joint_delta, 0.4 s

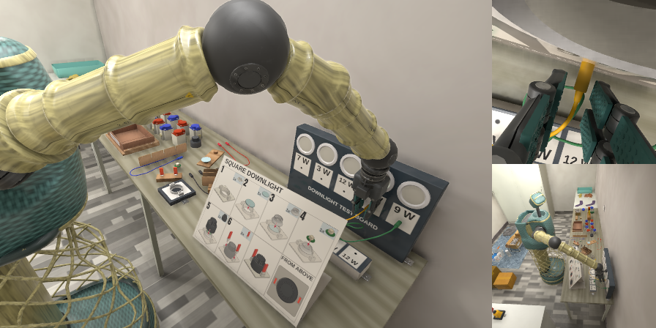R joints 126 40 11 75 -37 -40 -9, 878 -582 149, 24 3 -97, 9 -100 -1, 26. Torso joints 681. Base. Camera 203 -853 685, 51 68 -53, 81 -58 4

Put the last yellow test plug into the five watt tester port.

R539503479530498497514500 B500500500
